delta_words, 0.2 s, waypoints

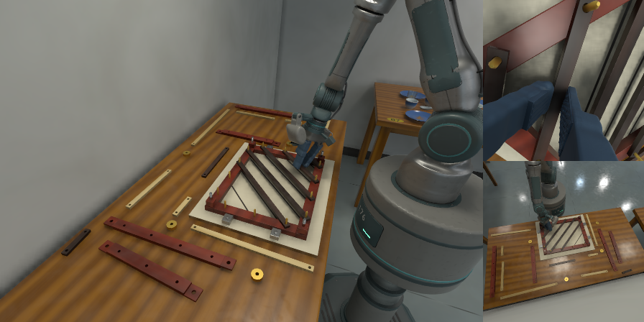R 209 534 777, -27 95 -12, -88 -30 -38, 14. Base. Camera 576, 1 56 83, 100 -2 0

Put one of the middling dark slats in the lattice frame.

R left 1 near 1 tipaway 0 open 15 B500500500
